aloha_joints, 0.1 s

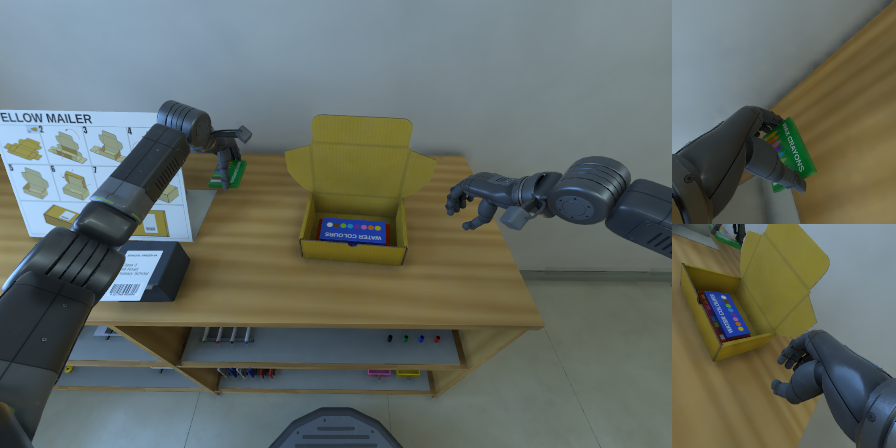R joints 77 72 -82 115 68 -41 20, 486 -258 138, 15 9 -98, 86 49 17, 26, tips 15 26 124, 21 67 125, 4 68 126, -12 68 121, -28 70 109. L joints 65 27 -44 59 38 -67 16, 688 276 96, 1 6 -100, -100 3 0, 95, tips 16 7 125, 21 -103 125, 4 -103 125, -13 -103 122, -28 -97 106. Torso joints 304. Base. Head 0 47. Camera 88 -1 572, 66 0 -75, 0 -100 0
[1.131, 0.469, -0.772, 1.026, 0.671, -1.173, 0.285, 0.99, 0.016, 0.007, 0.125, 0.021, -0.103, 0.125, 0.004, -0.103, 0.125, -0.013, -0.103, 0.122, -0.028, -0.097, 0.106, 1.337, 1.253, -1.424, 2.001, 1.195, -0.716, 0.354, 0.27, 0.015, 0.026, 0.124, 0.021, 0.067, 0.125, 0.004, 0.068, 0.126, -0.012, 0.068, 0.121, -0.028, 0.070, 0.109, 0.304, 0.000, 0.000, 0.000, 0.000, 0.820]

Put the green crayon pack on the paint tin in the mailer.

[1.118, 0.480, -0.758, 1.118, 0.678, -1.228, 0.341, 0.84, 0.014, -0.043, 0.124, 0.020, -0.074, 0.128, 0.004, -0.086, 0.125, -0.013, -0.094, 0.123, -0.028, -0.098, 0.106, 1.337, 1.253, -1.425, 2.001, 1.195, -0.715, 0.355, 0.27, 0.014, 0.026, 0.124, 0.021, 0.067, 0.126, 0.004, 0.068, 0.126, -0.012, 0.068, 0.121, -0.028, 0.070, 0.109, 0.303, 0.000, 0.000, 0.000, 0.000, 0.819]
